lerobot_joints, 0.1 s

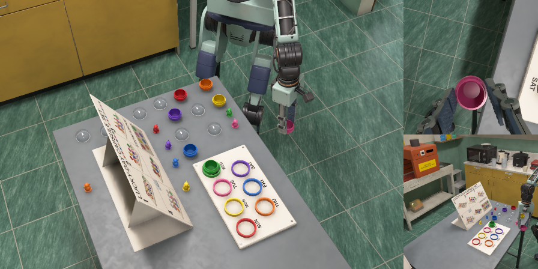R joints -35 46 -6 81 13 49 -53, 534 338 937, 2 12 -99, 97 -24 -1, 46. Torso joints 399. Base. Camera 1593 448 2160, -58 -23 -78, -36 93 0
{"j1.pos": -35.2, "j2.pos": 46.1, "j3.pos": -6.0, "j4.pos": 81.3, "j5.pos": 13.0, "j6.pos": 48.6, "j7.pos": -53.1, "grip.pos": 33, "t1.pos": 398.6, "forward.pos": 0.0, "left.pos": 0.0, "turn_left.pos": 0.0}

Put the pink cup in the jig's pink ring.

{"j1.pos": -35.2, "j2.pos": 46.2, "j3.pos": -6.0, "j4.pos": 81.1, "j5.pos": 13.0, "j6.pos": 48.8, "j7.pos": -53.0, "grip.pos": 28, "t1.pos": 398.6, "forward.pos": 1.9, "left.pos": 24.6, "turn_left.pos": -2.8}
